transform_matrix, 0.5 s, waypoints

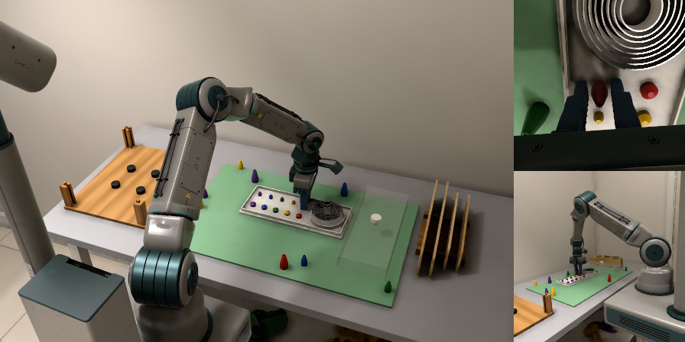R 616 -86 30, 0 0 -100, -99 -14 0, 22. Base. Camera -516 -505 1026, 72 36 -59, 42 -90 -4
matrix: 0.143 -0.990 -0.003 0.616 -0.990 -0.143 0.004 -0.086 -0.004 0.003 -1.000 0.030; gripper: 0.022
base: 0.000 0.000 0.000

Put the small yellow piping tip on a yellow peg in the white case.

matrix: 0.143 -0.990 -0.003 0.620 -0.990 -0.143 0.004 -0.075 -0.005 0.003 -1.000 0.090
